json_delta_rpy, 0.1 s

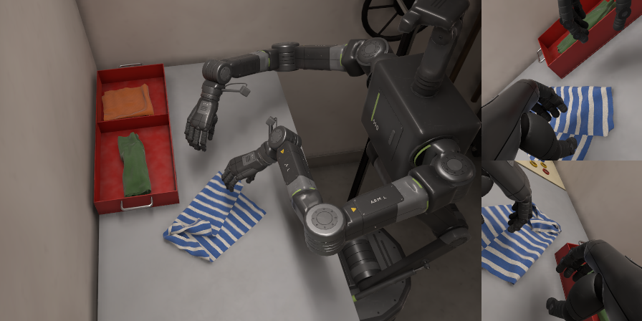R 550 -197 122, 8 12 -99, 58 80 15, 40, tips 15 19 124, 21 74 126, 4 75 126, -13 75 122, -28 76 109. L 473 -57 83, 10 -1 -99, -99 9 -10, 40, tips 15 -19 124, 21 -74 125, 4 -74 125, -12 -74 122, -27 -76 109. Base. Camera 647 752 1234, -13 -60 -79, -98 21 0

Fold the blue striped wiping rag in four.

{"right": {"position": {"x": -1.8, "y": -2.2, "z": -0.2}, "rotation": {"roll": -0.1, "pitch": -0.1, "yaw": 0.2}}, "left": {"position": {"x": -1.4, "y": -1.6, "z": -0.4}}}
